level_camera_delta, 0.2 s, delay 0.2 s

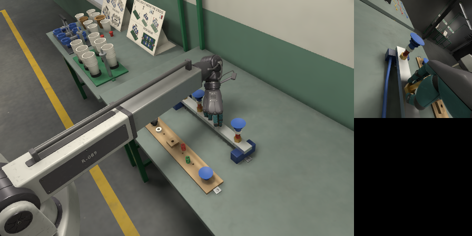R 64 781 771, 0 100 0, -6 0 -100, 23, tips 12 26 122, 25 64 123, 6 65 123, -8 28 65, -17 31 56. Base. Camera 862, -9 69 72, 99 13 0

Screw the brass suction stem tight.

R500501500500467500514t503493499i500510500m500509500r500501504l499500505 B500500500
